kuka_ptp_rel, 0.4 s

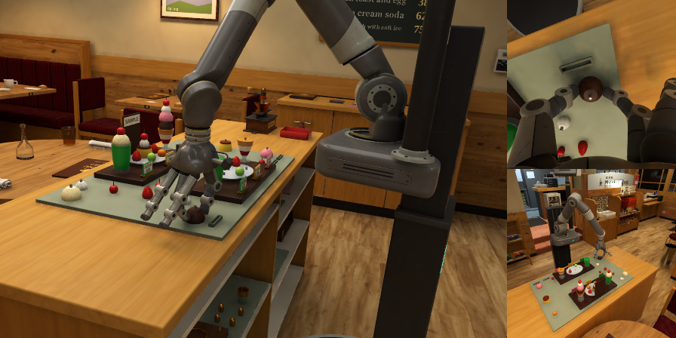R joints -17 35 30 120 -42 38 -19, 395 313 39, 1 0 -100, 16 99 0, 40, tips 0 -34 176, 30 123 158, 0 29 178, -30 123 158. Torso joints 785. Base. Camera -162 1117 444, 43 -86 -29, -88 -47 7

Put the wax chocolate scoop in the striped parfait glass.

PTP_REL {A1 0.79, A2 -1.01, A3 0.79, A4 0.09, A5 0.64, A6 1.01, A7 -1.15}
GRIP(24.3)
SET_thumb({thumb_x 0.0, thumb_y 3.7, thumb_z -0.7})
SET_index({index_x 0.0, index_y -9.4, index_z 7.0})
SET_middle({middle_x 0.0, middle_y -4.6, middle_z -1.2})
SET_ring({ring_x 0.0, ring_y -9.1, ring_z 6.8})
